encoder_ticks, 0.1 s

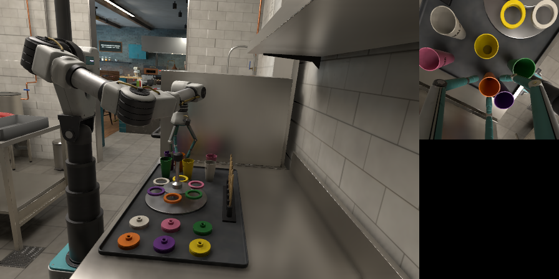R joints 70 20 -79 96 -108 96 72, 445 41 84, 0 0 -100, -100 -2 0, 58, tips 0 -35 200, 31 17 200, -31 18 199. Torso joints 452. Base. Camera 639 -1026 462, -6 96 -26, 100 8 6
2846,2280,1153,3144,814,3138,2866,58,0,-35,200,31,17,200,-31,18,199,452,0,0,2048

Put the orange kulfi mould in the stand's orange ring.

2845,2280,1154,3142,816,3139,2865,49,0,-30,200,26,14,200,-27,16,199,452,0,0,2048
